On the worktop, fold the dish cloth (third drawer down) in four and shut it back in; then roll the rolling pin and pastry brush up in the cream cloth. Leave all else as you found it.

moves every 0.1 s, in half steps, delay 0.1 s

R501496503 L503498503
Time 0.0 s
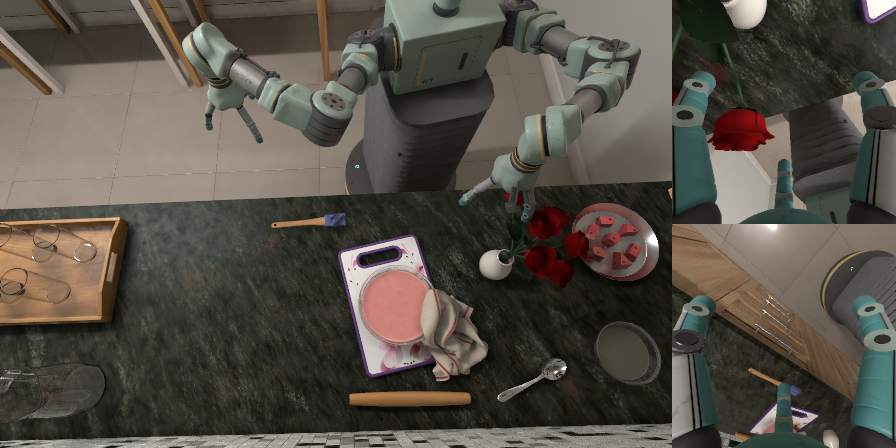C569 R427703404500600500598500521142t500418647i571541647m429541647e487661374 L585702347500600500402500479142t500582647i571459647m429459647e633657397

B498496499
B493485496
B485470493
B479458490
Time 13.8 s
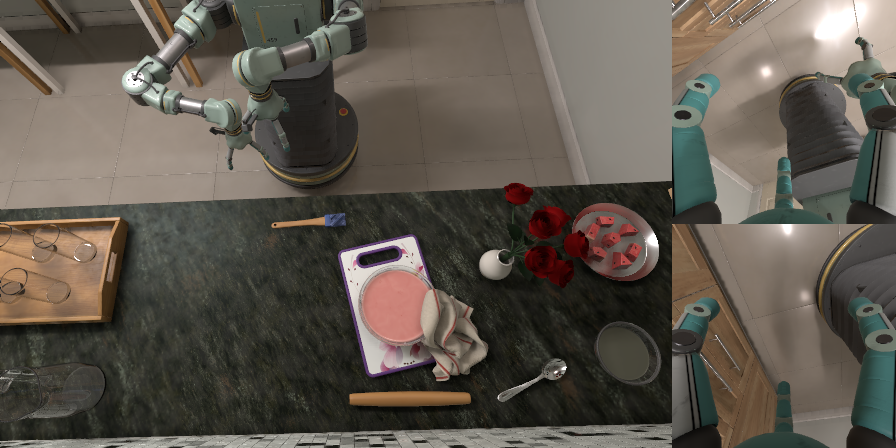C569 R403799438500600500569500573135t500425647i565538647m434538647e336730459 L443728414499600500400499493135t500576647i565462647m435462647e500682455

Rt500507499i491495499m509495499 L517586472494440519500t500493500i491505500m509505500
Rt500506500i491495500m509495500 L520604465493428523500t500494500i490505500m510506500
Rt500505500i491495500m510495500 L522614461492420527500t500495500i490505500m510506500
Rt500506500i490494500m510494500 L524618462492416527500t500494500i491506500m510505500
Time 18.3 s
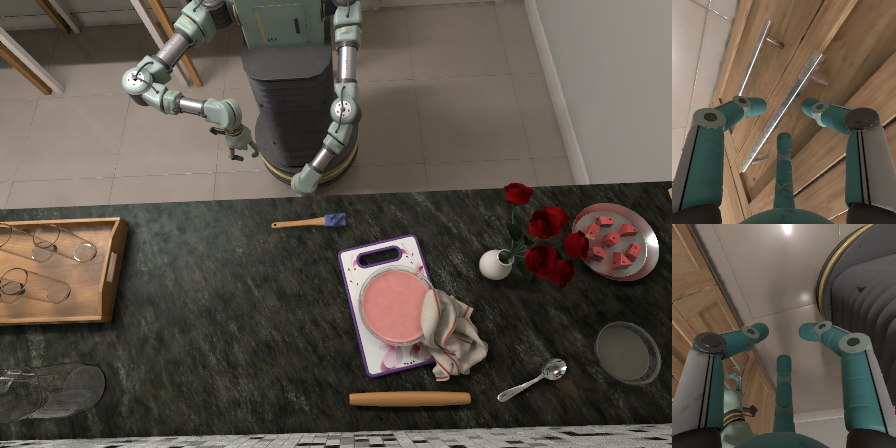C569 R403799438500600500569500573038t500473647i523513646m477513646e336729459 L459842368501582443588472461044t500530647i526485646m474485646e495761453

L504518489
L505508498e423512521
Le449508514
hold
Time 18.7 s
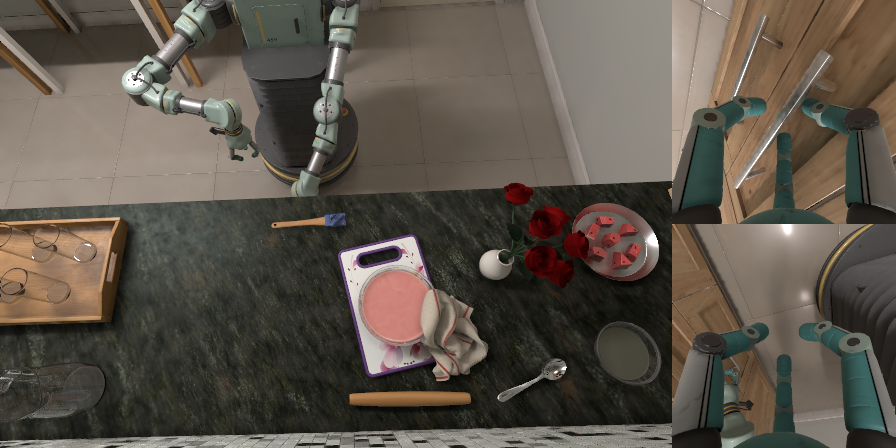C569 R403799438500600500569500573038t500473647i523513646m477513646e336729459 L459846364501582443588472461044t500530647i526485646m474485646e480765457

hold
hold
hold
Lt500496500i497502500m504502500
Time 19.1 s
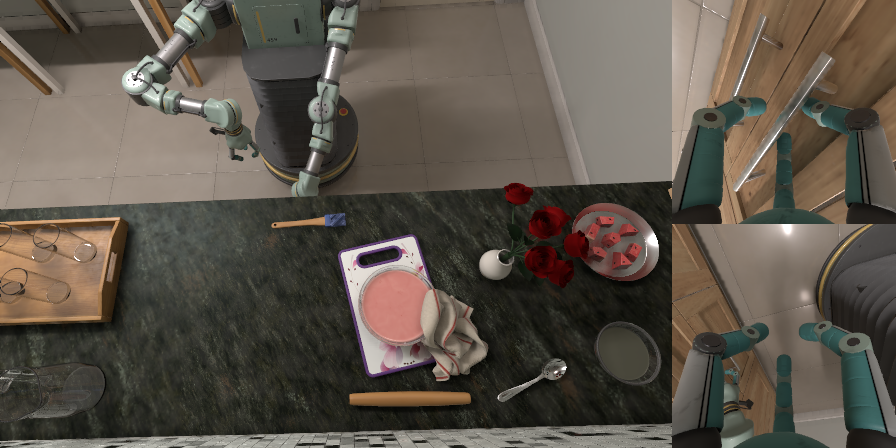C569 R403799438500600500569500573038t500473647i523513646m477513646e336729459 L460847364501582443588471461044t500530647i526485646m474485646e477765458

Lt500495500i496502500
Lt500495500m504502500
Lt500495500i496502500m504502500
Lt500495500i496502500m504502500
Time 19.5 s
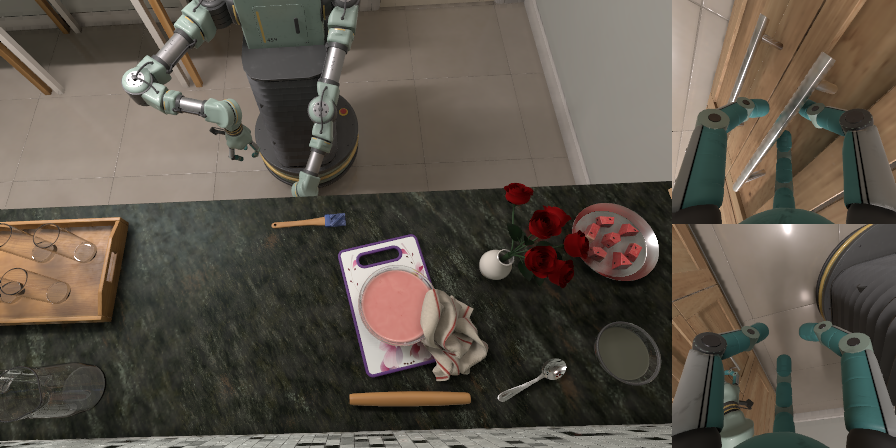C569 R403799438500600500569500573038t500473647i523513646m477513646e336729459 L460847364501582443588471461034t500524647i522487646m478487647e477765458

Lt500495500m504502500
Lt500495500i496502500m504502500
Lt500495500i496502500m504503500
Lt500495500i496502500m504503500
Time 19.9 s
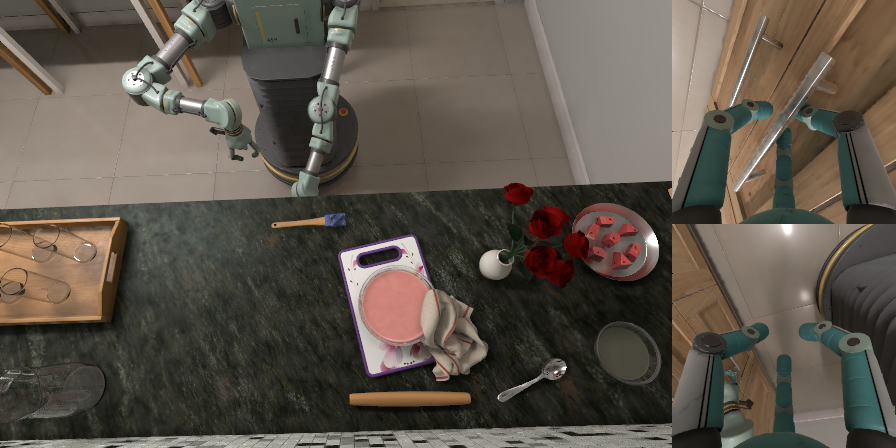C569 R403799438500600500569500573038t500473647i523513646m477513646e336729459 L459847364501582443588471461024t500518647i518489646m482490647e477765458

Lt500495500i496502500m504503500
Lt500495500i496502500m505502500
Lt500495500i496502500m505502500
Lt500495500i496503500m505502500
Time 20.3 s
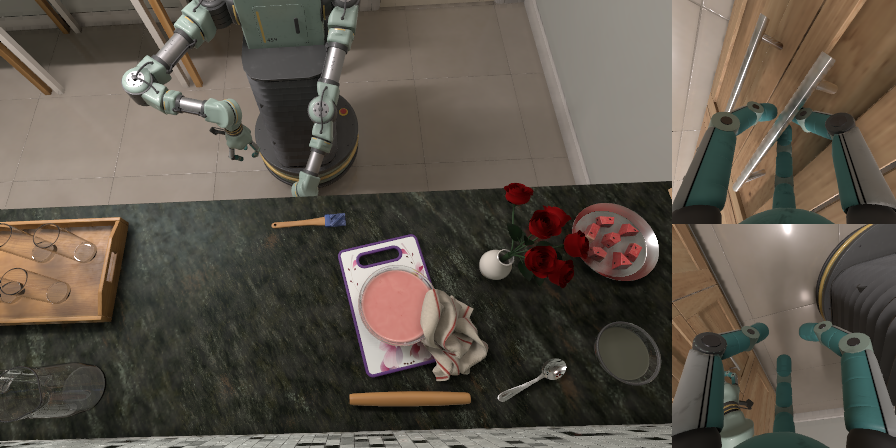C569 R403799438500600500569500573038t500473647i523513646m477513646e336729459 L459847364501582443588471461013t500512647i514492646m487493647e477765458

Lt500495500i496503500m505503500
Lt500495500i496503500m505503500
Lt500496500i496502500m505503500
Li496502500m505503500
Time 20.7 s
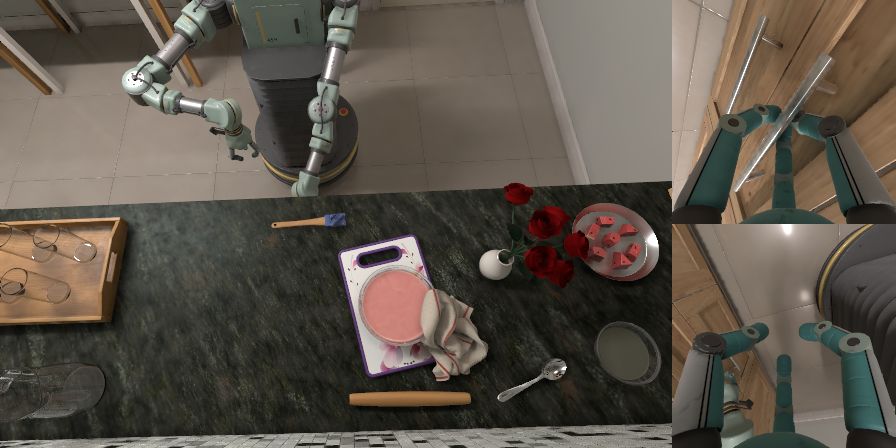C569 R403799438500600500569500573038t500473647i523513646m477513646e336729459 L460847364501582443588471461002t500507647i509495647m492495647e477765458

Li495503500m504503499
Lt500497499i498501499
Lt500494497i495503497m507505496
hold
Li495503497
Li495503497m507505496
hold
Lm507504496
L502492507t500495497e517500496
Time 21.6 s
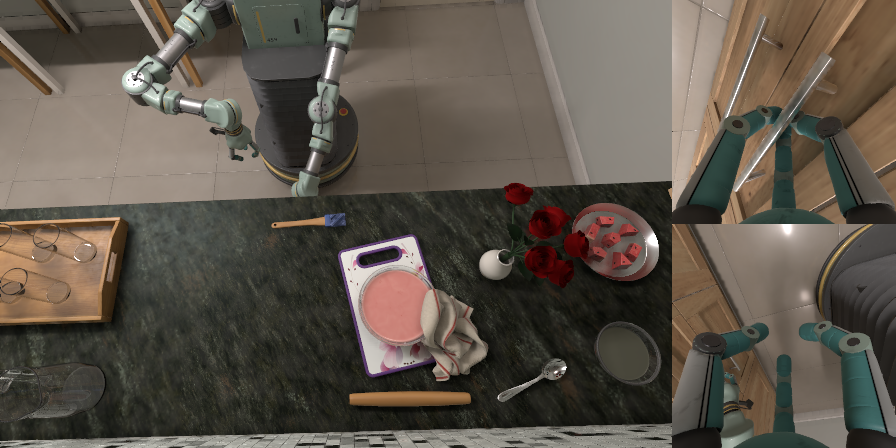C569 R403799438500600500569500573038t500473647i523513646m477513646e336729459 L460847364501582443588471461000t500506648i507496647m494496648e477765458

L502492512e546498488
L503494525502500501500m506504496
L505496543
L504498562504500500500t500495497
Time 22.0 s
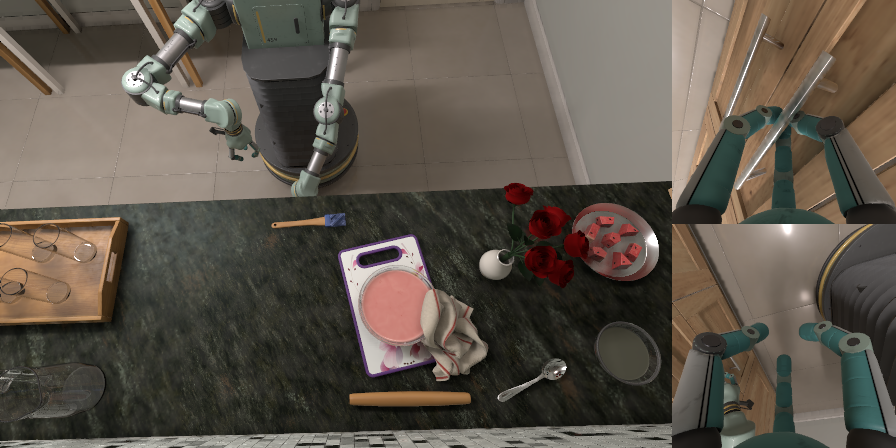C569 R403799438500600500569500573038t500473647i523513646m477513646e336729459 L459846365501582443588471461000t500507647i507496647m494496648e482765457

L502500582506500500500t500490495i490505494m511506493
L501502606510498502500t500478488i479511485m523512483
L501500623510498502500t500470480i470516474m532517471
L500498625510498502500
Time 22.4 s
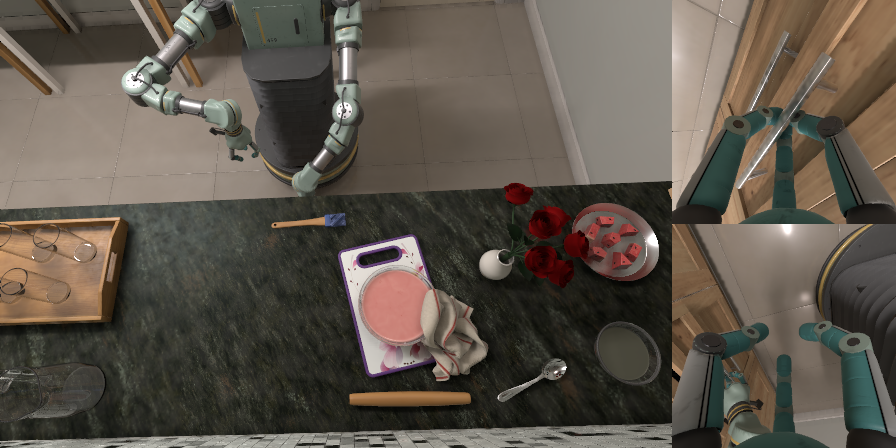C569 R403799438500600500569500573038t500473647i523513646m477513646e336729459 L459846376501584445587472460000t500506647i506496646m495497647e498762453

L499498622511498500500m531518472
L498498624511500500500t500473482e555486502
L498498624511500500500i472517475e546488503
L497498626511500500500e540488503
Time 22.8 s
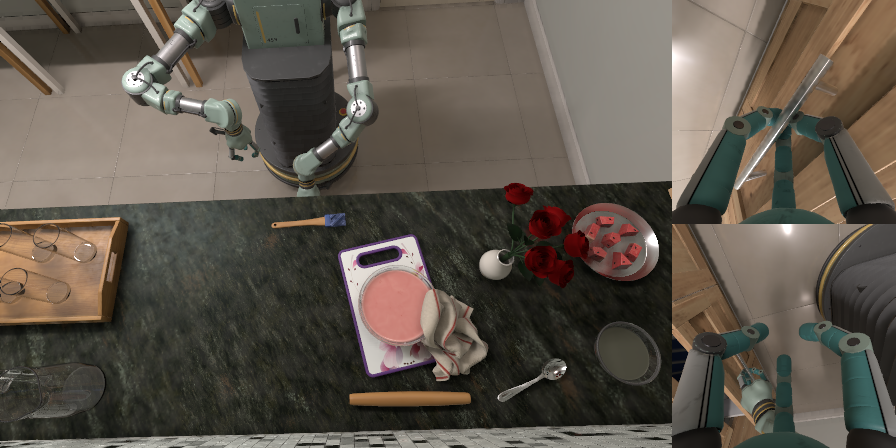C569 R403799438500600500569500573038t500473647i523513646m477513646e336729459 L459846394501586449588474459000t500505647i505496646m495496647e511760454

L497498626513500501500e533494504
L497498626513500501500m531519472e520484497
L498498624513500501500e506470490
L498498620511500500500e490456481
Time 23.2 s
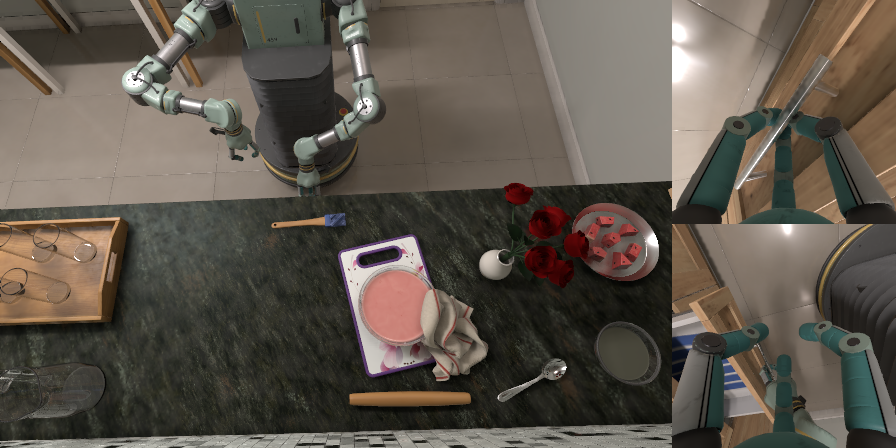C569 R403799438500600500569500573038t500473647i523513646m477513646e336729459 L459846413501589454588477458000t500505647i505496646m495496647e516758454

L497498611511500500500e477452478
L500496599e469456479
L500496582508500501500e468464483
L500496565t500476484i474516478m529517476e471472486
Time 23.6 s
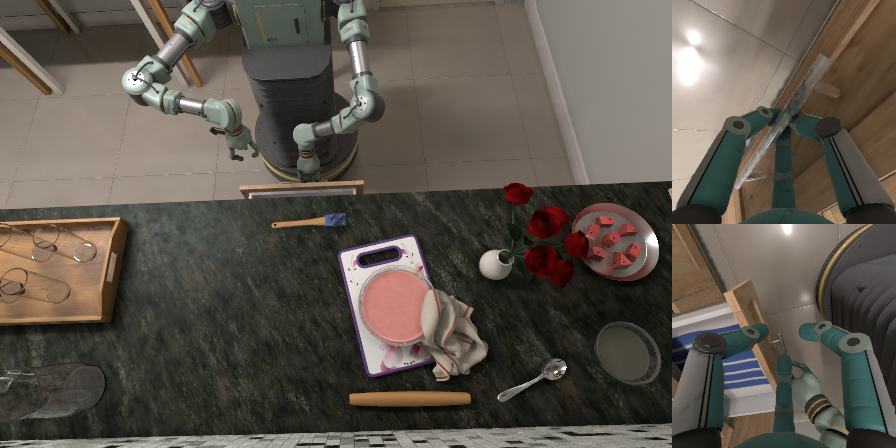C569 R403799438500600500569500573038t500473647i523513646m477513646e336729459 L458846430501591459588479456000t500505647i505496646m495496647e514751451

L501496546t500475483i473517477m530518474e476478490
L501496530t500477485i475515480m528517477
Lt500475482i473517476m530518473
Lt500474482i472518475m531519472
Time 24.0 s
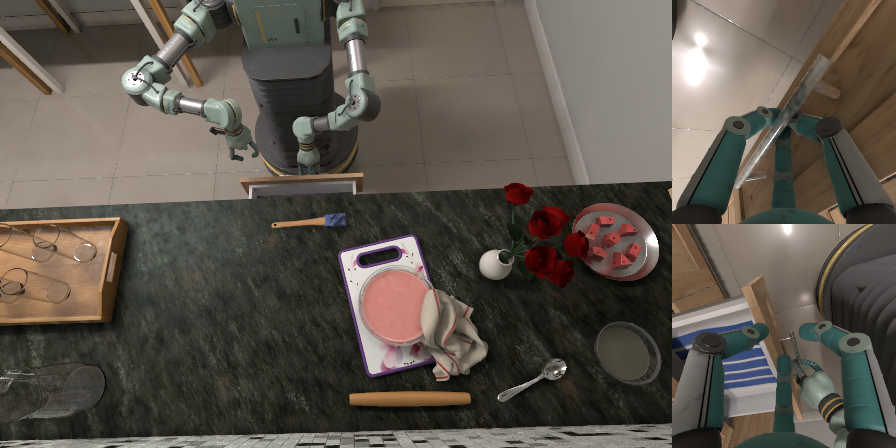C569 R403799438500600500569500573038t500473647i523513646m477513646e336729459 L458846437501592460588480456000t500505647i505496646m495496647e510747449

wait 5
L502498501
hold
Lt500482487i479513482m524515480
Lt500504496i499502494m503502493
Lt500524501i517492500m483491499
Lt500519500i520489502m479488501
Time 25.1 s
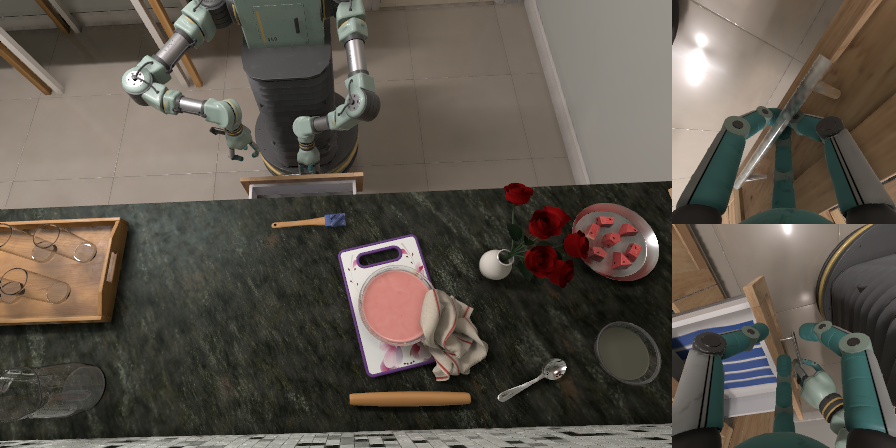C569 R403799438500600500569500573038t500473647i523513646m477513646e336729459 L458847437501592461588480456000t500508645i507496644m494497645e510747449

Lt500518501m482489503
hold
Li503498500
Lt500501500
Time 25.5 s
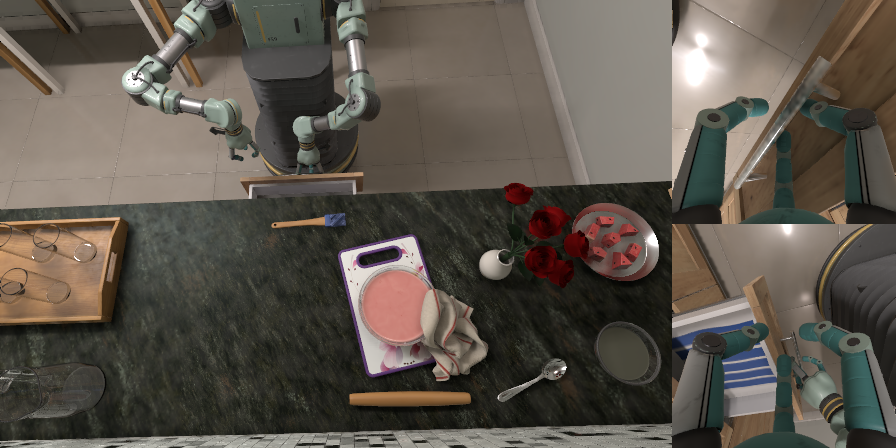C569 R403799438500600500569500573038t500473647i523513646m477513646e336729459 L458846437501592461588481456041t500529646i525486647m476486647e510747449

Lt500499501
Lt500499500
Lm500501500
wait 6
L499496502
L500488504
L502476507
L506452511500498500500e517474496
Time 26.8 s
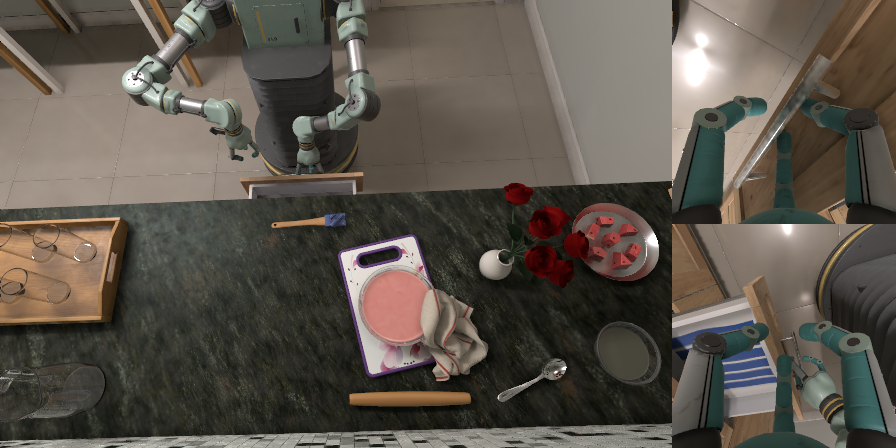C569 R403799438500600500569500573038t500473647i523513646m477513646e336729459 L458846437501592461588481456042t500529646i525486646m475486647e510747449

L512426513502498501500e535468499
L518406509506494502500e559460502
L525396501512490503500
L533402483517480505500
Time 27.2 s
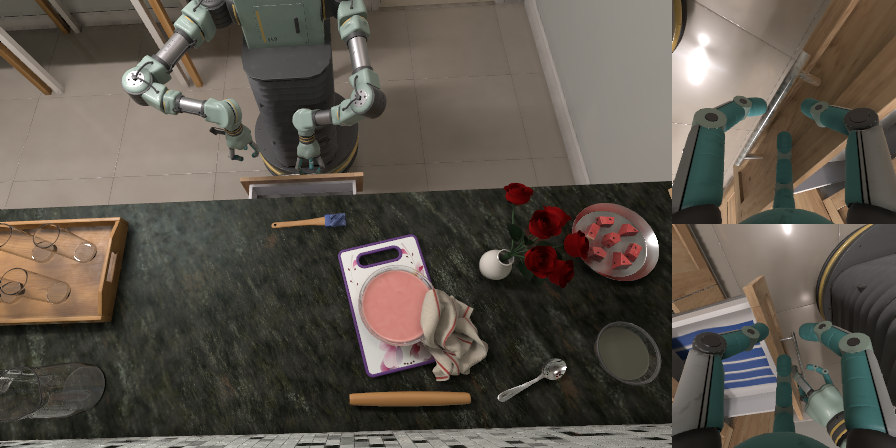C569 R403799438500600500569500573038t500473647i523513646m477513646e336729459 L460835439501592462589482457042t500529646i525486646m475486647e514742449

L537414467523474507500t500499500i498501500m501500499
R505504493 L540428453528468511500t500498499i496502499m505502498
R511510483 L544440442530464512500t500499500i499500500m501500500
R524524462 L549452436530464512500t500498499i497502499m503502499
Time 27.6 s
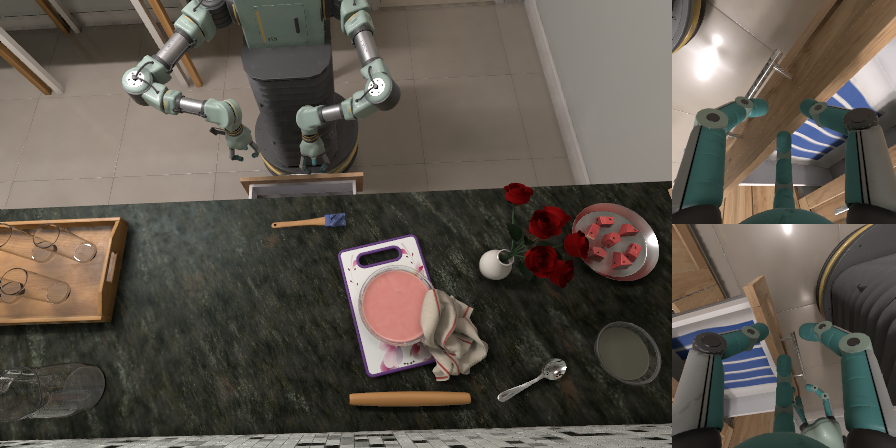C569 R403799438500600500569500573038t500473647i523513646m477513646e337729459 L465822434502596474594490468038t500527646i523487646m477487646e525733450

R537536439 L555464432527464508500t500494498i493504497m507504497
R548552416 L558476429526466506500t500500501i499500500m501500500
R559562401 L561484427522468504500i503498501m497498501
R560562399 L560490431520470504500m495497502
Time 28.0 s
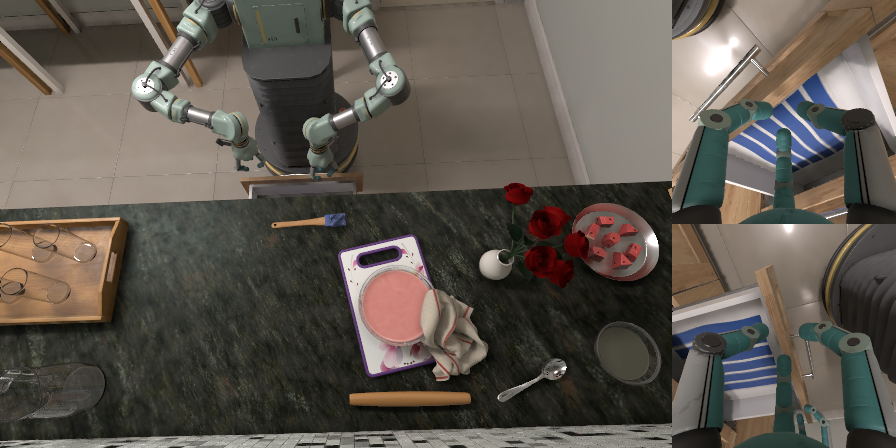C569 R408806428500600500569500573038t500473647i523513646m477513646e343733455 L474817424501599489599497486031t500525646i520488645m481488645e533730452

R557560406 L557492439517474505500
R545546425 L544494453514478503500
R532534446 L533494466510484502500
R520518467 L518496481
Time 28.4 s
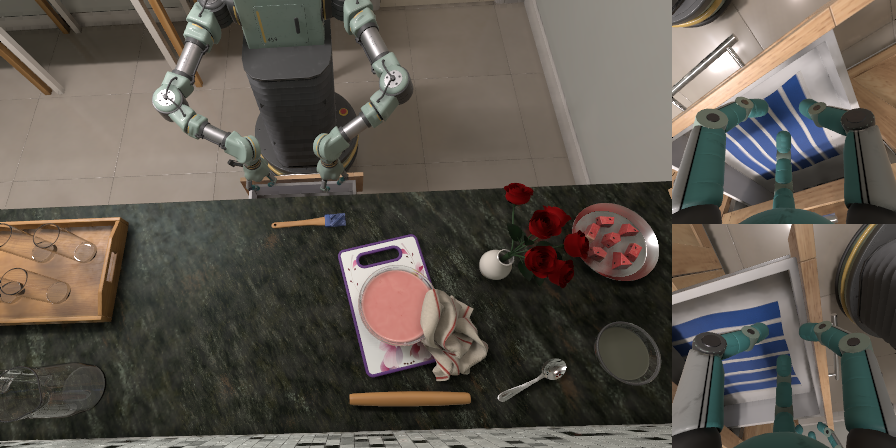C569 R417815414500600501569499573038t500473647i523513646m477513646e357739449 L482816414500600498600500500038t500527647i524486646m477486646e535730453

hold
hold
hold
hold
hold
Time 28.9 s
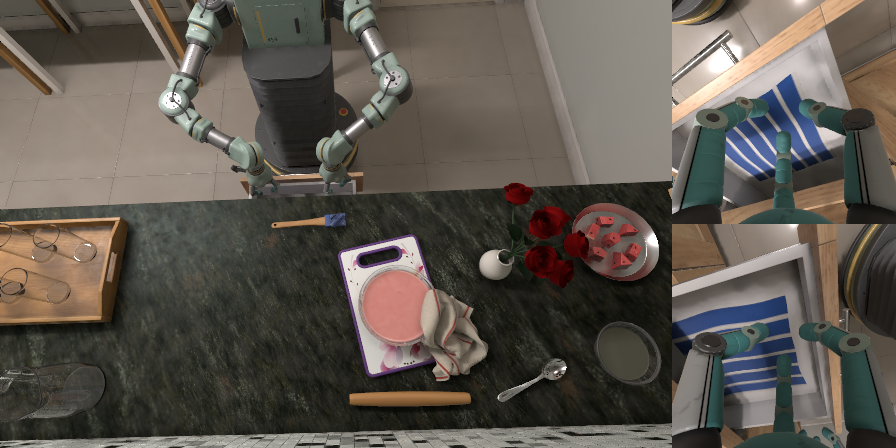C569 R419817411500600500569500573038t500473647i523513646m477513646e361740448 L484816412500600500600500502038t500527647i524486646m477486646e535730453

hold
hold
R497496501
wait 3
R500506500 L500506500
R503518499502500501500 L501518496
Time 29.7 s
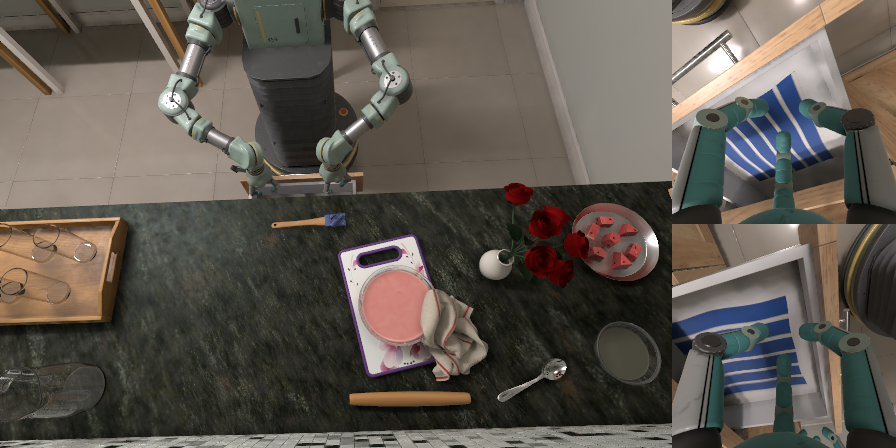C569 R418817410500600500569500573038t500473647i523513646m477513646e361740448 L484816412500600500600500502038t500527647i524486646m477486646e535730453

R507542494 L501542492503500499500
R509566488506500500500 L501564487504500500500
R513590484506500500500 L498590482508500501500
R514608480509500499500 L497608480508500501500
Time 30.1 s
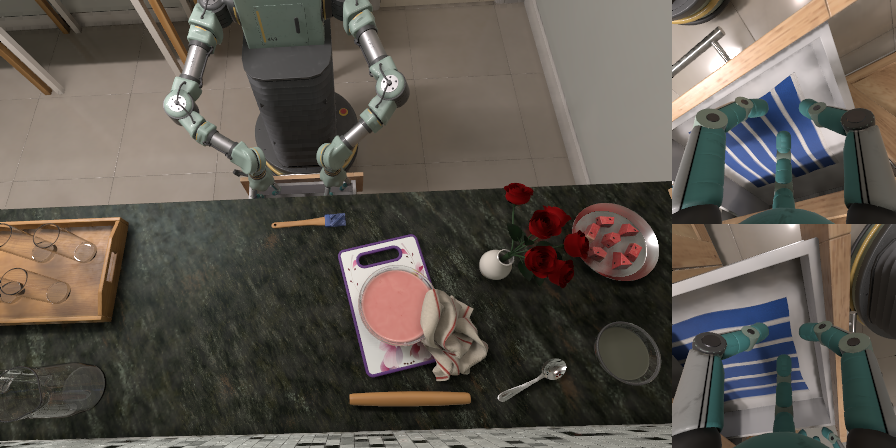C569 R419824409500600502569499573038t500473647i523513646m477513646e364743448 L484823411500600502600500502038t500527647i524486646m477486646e533734453

R514612482 L499612480508500501500
R511608483506500500500 L500606485
R508590490 L500590489503500499500
R506570496 L500570494
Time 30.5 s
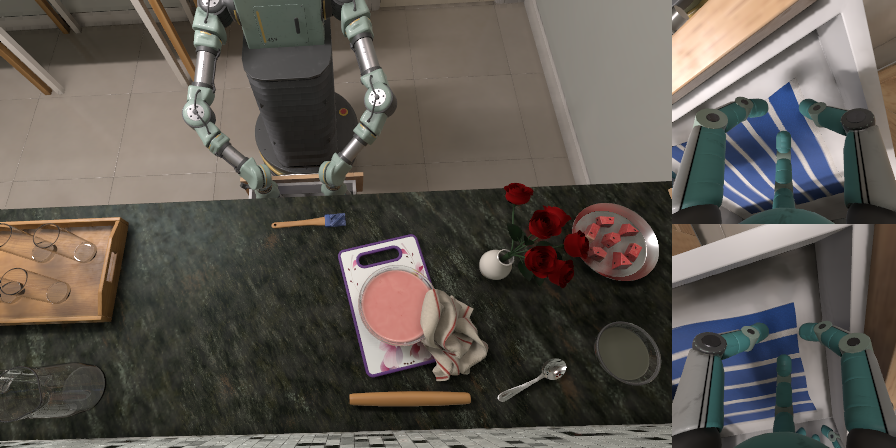C569 R421841406500600507569495572038t500473647i523513646m477513646e374754449 L484840408499600506600501502038t500527647i524486646m477486646e524746452

R503546499 L501548498
R500530500 L500530500500500500500
hold
hold
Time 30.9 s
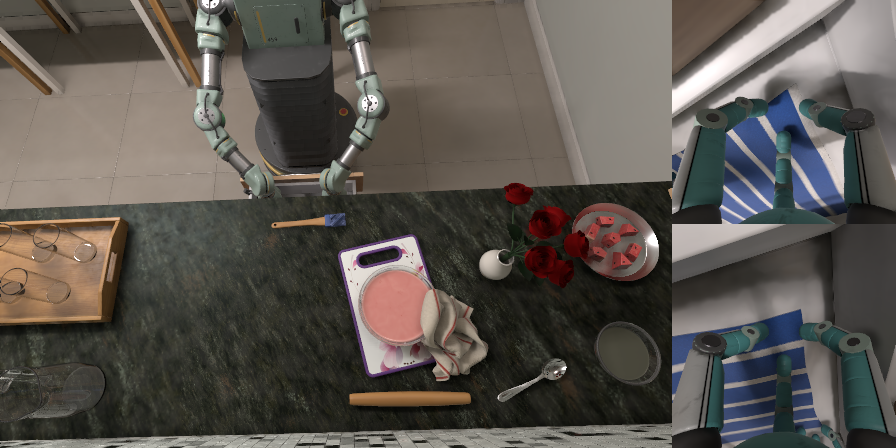C569 R422849405500600507569495572038t500473647i523513646m477513646e380760450 L484849407500600507600500502038t500527647i524486646m477486646e519753453

hold
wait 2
R499500502 L499500502
R499502502 L499502502
R501504503 L499504502
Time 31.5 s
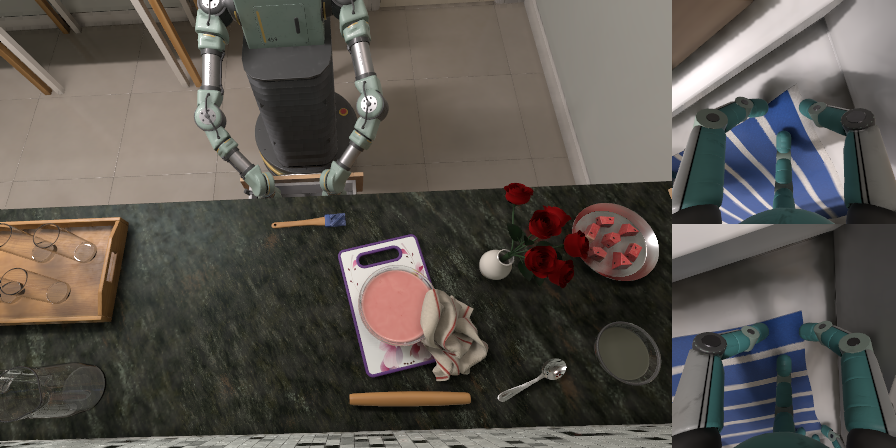C569 R422850405500600507569495572038t500473647i523513646m477513646e381761450 L484850407500600507600500502038t500527647i524486646m477486646e518754453

R500504504t500504500i497498500m503498500 Lt500495500i498502501m503502501
R500504504t500505500i496498500m504498500 L501502503i497502501
Ri496498500m504498500 Lt500494499i496502500m503502500
R500502504t500504500i496498500m504497500 Lt500494500i495503500m504503500
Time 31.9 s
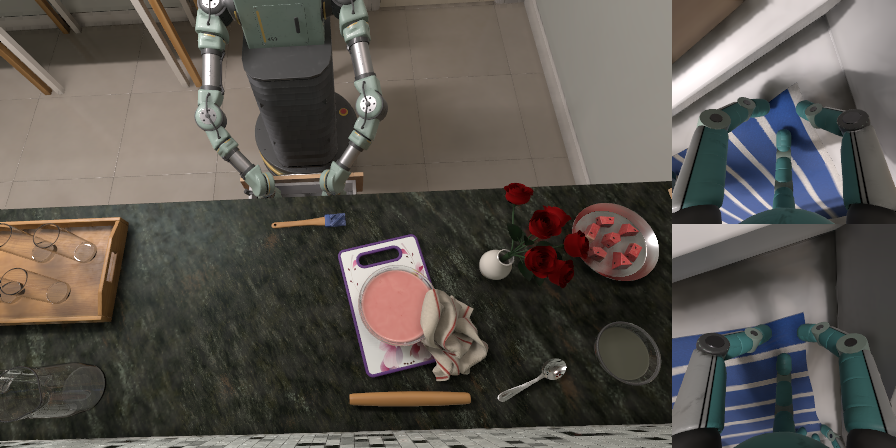C569 R422850405499600506569496572031t500477646i521512647m479512647e381761450 L483850407499600507600501502032t500523647i522488647m479487647e518755453

Rt500504500i496497500m504497500 Lt500495500i495503500m504503500
Rt500504500i496497500m504497500 Lt500496500i495503500
Rt500504501i496497500m505497500 L502502505t500495500i495503500m503503500
R498504506t500504501i496498500m505497500 Lt500495500i495503500m503503500
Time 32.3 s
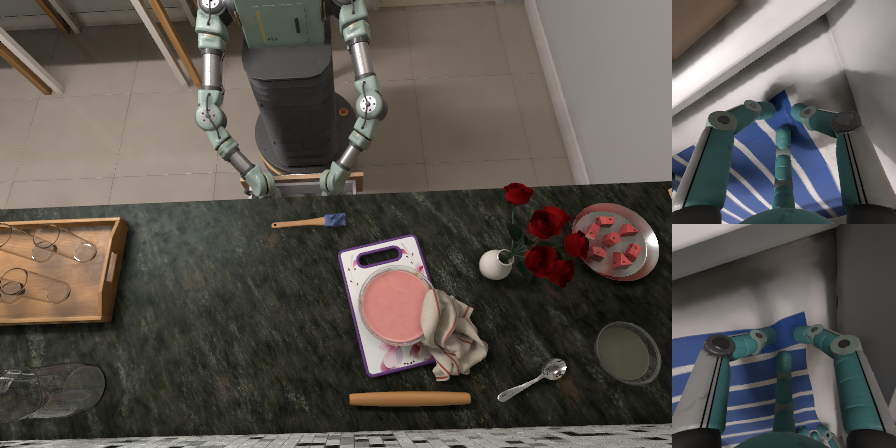C569 R422850405500600506569495573022t500482646i516509647m482510647e381761450 L483850407499600506600501502021t500517647i516491647m483489646e518755453

Rt500504500i495498500m505497499 Lt500495500i495503500m503503500
R496504505t500505500i495498500m506497499 Lt500495500i495503499m503503500
Rt500505500i495497500m501499499 Lt500495500i495503499m503503500
Rt500505500i495497499 L503504503t500495500i495503500m503504500
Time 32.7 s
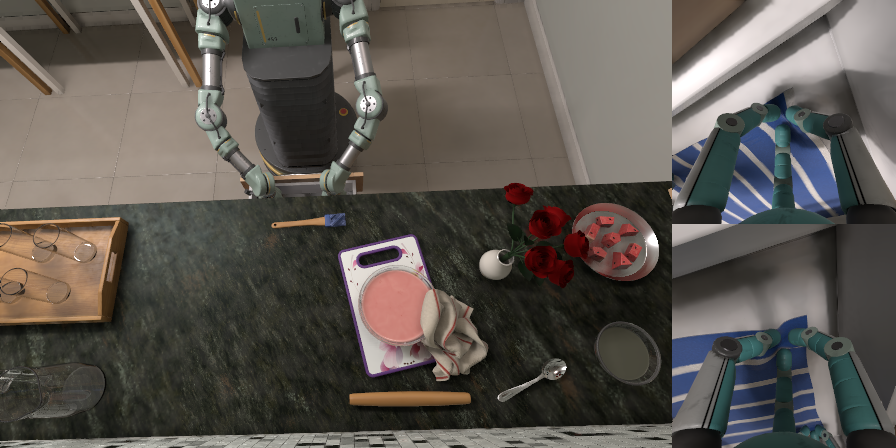C569 R423850405500600506569495573012t500488646i511507647m485509647e381761450 L483850407499600507600501502010t500510647i511494647m486490646e518755453

R496502505502502501500t500505500i495497500 Lt500495500i496502500m503504500
Rt500504500i496497500 Lt500495500i496502500m503504500
Rt500504500i496497500 L502502505t500495500i495503500m503504500
R499504504t500505500i495496499 Lt500495500i495504499m504505500
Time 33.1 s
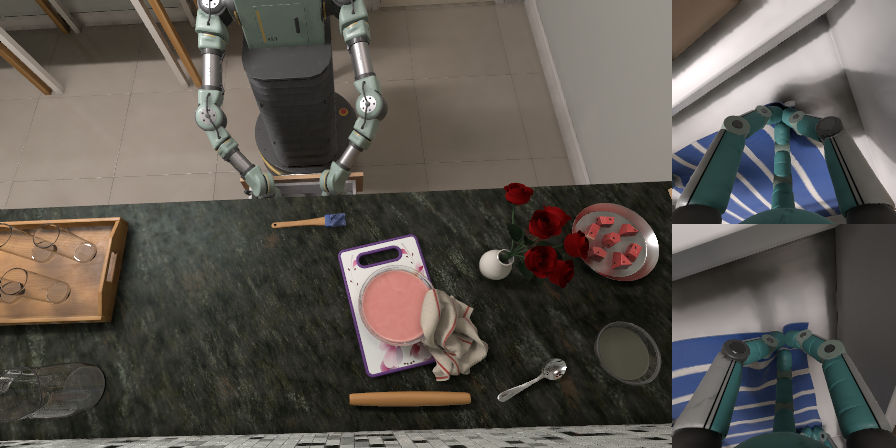C569 R422850405500600507569495572007t500493647i507505647m484510647e381761450 L483850407499600506600501502002t500505647i507495647m489491647e518755453

Rt500505500i494496499 Lt500499500i494504499m504505500
Rt500501499i497497498 Lt500499499i498502498m505505499
R500504504t500511494i485490490m513492494 Lt500491496i490507494m508507495
Rt500520487i474483479m525486485 Lt500481489i478513484m520513486
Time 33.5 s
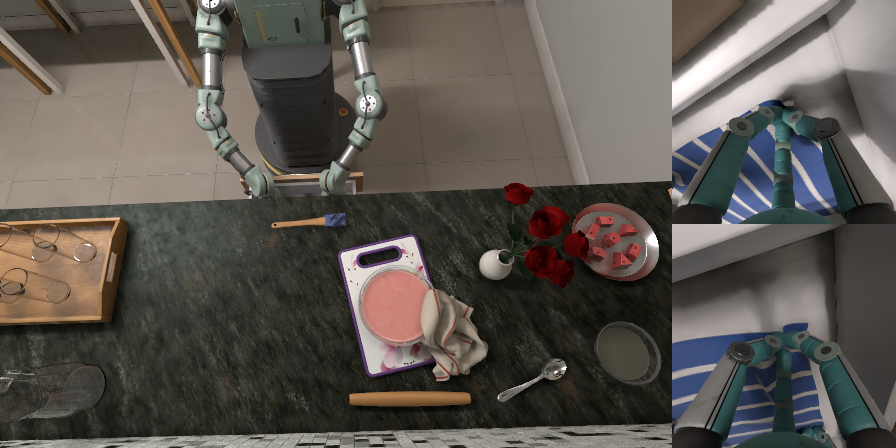C569 R422850405500600507569495572004t500495647i506505648m485509646e382761450 L483850407499600506600501502000t500505648i506496648m491493648e518755453

R500502504t500526482i467479470m529483478 L502504505t500473482i469518473m529518475
Rm525486480 Lt500471480i467520470m531520472
R499502504m523488482 L500502504t500472480
Lm525517477
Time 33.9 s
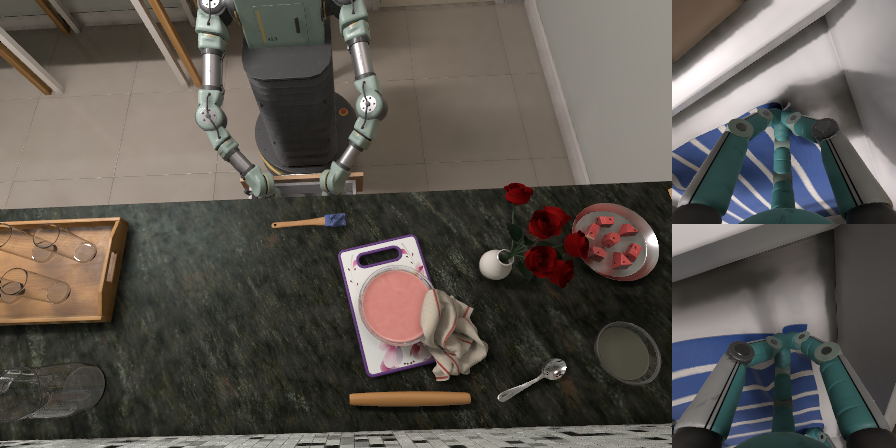C569 R422850405500600507569495572000t500497646i505505648m492503643e382761450 L483850407499600507600500503000t500503647i504494648m496495645e518755453

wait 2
R500496504498500499500 L500494504i468521470
R502486505 L499486504498500499500
R505468504494500500500 L496468505494500498500
R507446505491498501500 L494446504492500499500
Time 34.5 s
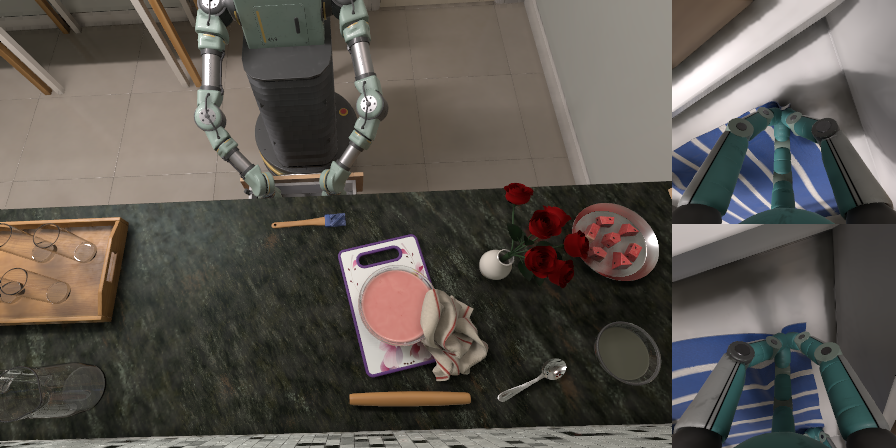C569 R422850406500600507569495572000t500497646i505505648m492503643e381761450 L483849407500600507600500503000t500503647i505495648m495495645e518755453

R507418505489498500500 L493420506490500498500
R508398507489500500500 L493398506491500501500
R504378506 L495378507494500500500
R503366508 L497366507
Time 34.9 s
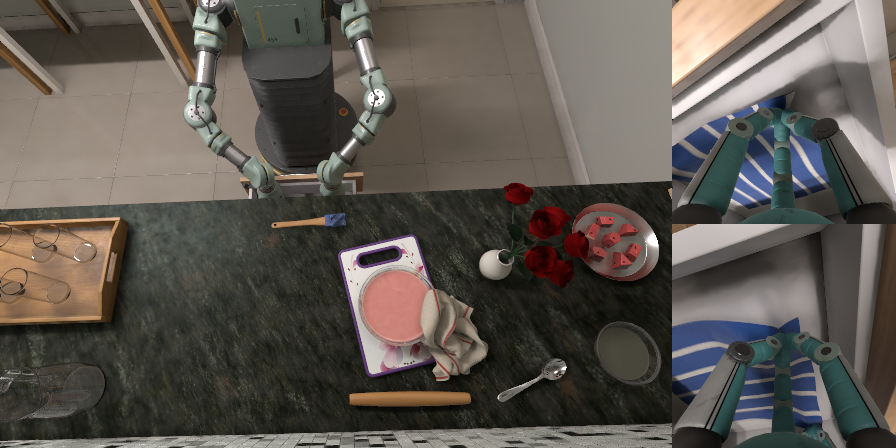C569 R423838406500600501569499573000t500497646i505505648m492503643e374755449 L482838407500600502600500502000t500503647i505495648m495495645e524747452

R501356509 L497356507498500499500
R500352511 L499352508
R500348511 L499350508
R502350512 L500350511
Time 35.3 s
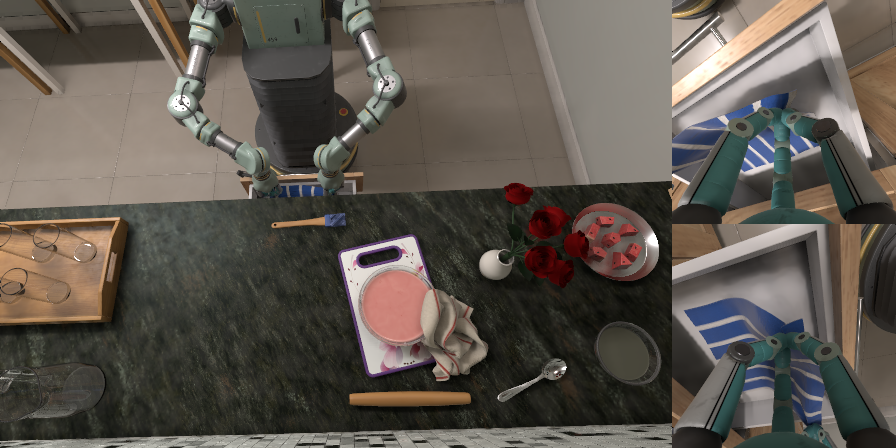C569 R424816407500600500569500572000t500497646i505505648m492503643e368742446 L482816408500600500600500503000t500503647i505495648m495495645e530733452

R506352517 L506352513
R514358525500502500500 L512356518500504500500
R532368545500508500500 L528366528500508500500
R548378564500512500500 L545378539502512501500
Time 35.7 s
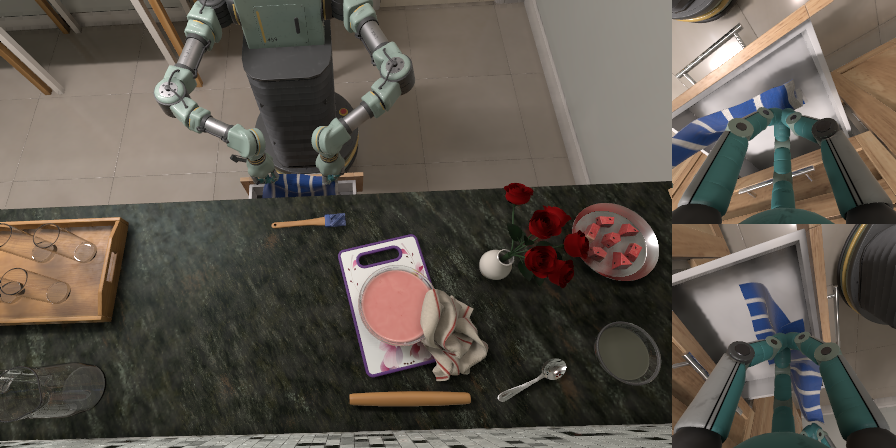C569 R425794409500600500569500572000t500497646i505505648m492503643e365727445 L483793410500600500600500502000t500503647i505495648m495495645e535718453

R567390585500518500500 L562392550502518501500
R583400600500520500500 L576400558502520501500
R592406610502522501500 L584406564500524500500t500484489i478515483m516512488
R595408613502524501500 L587408567500524500500
